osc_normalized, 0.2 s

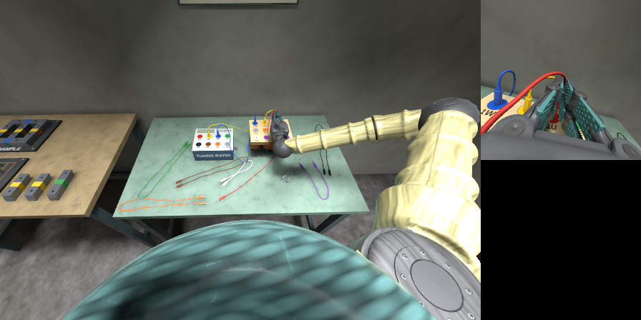R 784 -402 208, 97 -26 -3, -26 -97 0, 5. Base. Head -16 53. Camera 122 -22 809, 58 -17 -80, -28 -96 0

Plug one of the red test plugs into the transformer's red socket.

[0.002, 0.002, 0.001, 0.000, -0.007, 0.001, 0.69, 0.000, 0.000, 0.000, 0.000, 0.000]
